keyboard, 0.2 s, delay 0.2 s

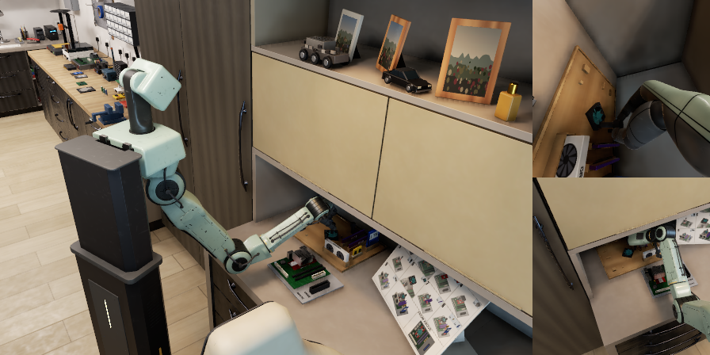R 280 1039 1530, 55 81 21, -16 -14 98, 6, tips 20 39 148, 21 75 149, 9 54 76, -13 52 68. Base. Camera 1148, 0 47 88, 100 -1 0

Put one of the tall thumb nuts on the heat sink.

> a32 r9 s30 k1 q1 j1 x6
